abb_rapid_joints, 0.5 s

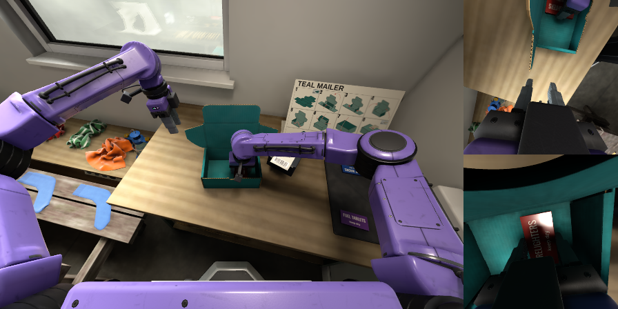R joints 92 21 69 93 -76 -79 97, 519 -38 25, 17 0 -99, 0 -100 0, 57. L joints 109 42 80 84 -35 -110 -13, 560 196 238, -1 -13 -99, -100 0 2, 33. Torso joints 726. Base. Head 0 52. Camera 126 0 635, 61 0 -79, 0 -100 0
T_ROB_R: MoveAbsJ [92.5,21.4,69.4,92.6,-76.1,-79.2,96.6], vmax, fine, tool0;
T_ROB_R: g_MoveTo 57.1;
T_ROB_L: MoveAbsJ [108.9,42.2,80.2,84.1,-35.0,-110.0,-12.9], vmax, fine, tool0;
T_ROB_L: g_MoveTo 33.2;
Set_torso [725.9];
Set_base [0.0,0.0,0.0];
Set_head [-0.1,52.0];

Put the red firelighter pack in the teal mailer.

T_ROB_R: MoveAbsJ [91.8,21.4,69.4,92.4,-76.9,-78.8,96.5], vmax, fine, tool0;
T_ROB_R: g_MoveTo 71.1;
T_ROB_L: MoveAbsJ [108.9,42.3,80.2,84.1,-35.1,-109.9,-12.9], vmax, fine, tool0;
